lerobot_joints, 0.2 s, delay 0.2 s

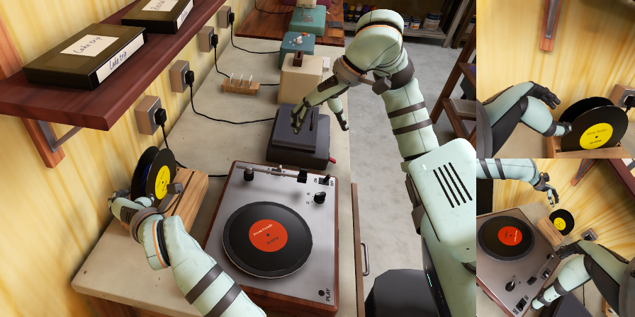R joints 170 77 -92 96 -111 131 -172, 449 -190 281, -18 1 -98, 98 0 -18, 81, tips 13 -10 103, 18 89 104, 3 90 105. L joints 117 27 -45 36 95 -50 66, 819 -43 164, 15 -85 -51, -99 -12 -10, 38, tips 13 -14 105, 18 -64 105, 4 -64 105. Torso joints 73. Camera 547 379 678, 10 -74 -66, -99 -14 1
{"right_j1.pos": 170.2, "right_j2.pos": 77.3, "right_j3.pos": -91.8, "right_j4.pos": 96.2, "right_j5.pos": -111.1, "right_j6.pos": 131.4, "right_j7.pos": -172.5, "right_grip.pos": 100, "right_thumb_x.pos": 12.6, "right_thumb_y.pos": -10.3, "right_thumb_z.pos": 103.3, "right_index_x.pos": 17.8, "right_index_y.pos": 89.0, "right_index_z.pos": 104.3, "right_middle_x.pos": 3.4, "right_middle_y.pos": 89.6, "right_middle_z.pos": 105.3, "left_j1.pos": 116.6, "left_j2.pos": 27.5, "left_j3.pos": -45.4, "left_j4.pos": 36.1, "left_j5.pos": 94.7, "left_j6.pos": -50.1, "left_j7.pos": 66.4, "left_grip.pos": 47, "left_thumb_x.pos": 13.1, "left_thumb_y.pos": -14.0, "left_thumb_z.pos": 104.7, "left_index_x.pos": 17.9, "left_index_y.pos": -64.4, "left_index_z.pos": 105.5, "left_middle_x.pos": 3.8, "left_middle_y.pos": -64.3, "left_middle_z.pos": 104.8, "t1.pos": 73.5}

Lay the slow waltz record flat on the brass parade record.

{"right_j1.pos": 170.2, "right_j2.pos": 77.3, "right_j3.pos": -91.8, "right_j4.pos": 96.2, "right_j5.pos": -111.1, "right_j6.pos": 131.4, "right_j7.pos": -172.5, "right_grip.pos": 100, "right_thumb_x.pos": 12.6, "right_thumb_y.pos": -10.3, "right_thumb_z.pos": 103.3, "right_index_x.pos": 17.8, "right_index_y.pos": 89.0, "right_index_z.pos": 104.3, "right_middle_x.pos": 3.4, "right_middle_y.pos": 89.6, "right_middle_z.pos": 105.3, "left_j1.pos": 116.8, "left_j2.pos": 25.3, "left_j3.pos": -45.9, "left_j4.pos": 34.8, "left_j5.pos": 93.5, "left_j6.pos": -49.0, "left_j7.pos": 67.1, "left_grip.pos": 28, "left_thumb_x.pos": 13.1, "left_thumb_y.pos": -22.0, "left_thumb_z.pos": 104.7, "left_index_x.pos": 17.9, "left_index_y.pos": -55.0, "left_index_z.pos": 105.5, "left_middle_x.pos": 3.9, "left_middle_y.pos": -55.8, "left_middle_z.pos": 105.7, "t1.pos": 73.5}
